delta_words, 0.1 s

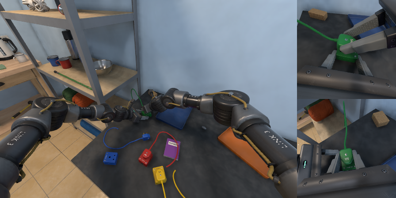R -18 567 583, -40 72 57, 82 0 58, 37. L -31 613 566, 68 56 48, 57 0 -82, 59. Base. Camera 1431, 0 64 77, 100 0 0

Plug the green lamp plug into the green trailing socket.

R down 5 near 1 tipaway 0 close 10 L right 0 tipaway 0 close 10 B500500500
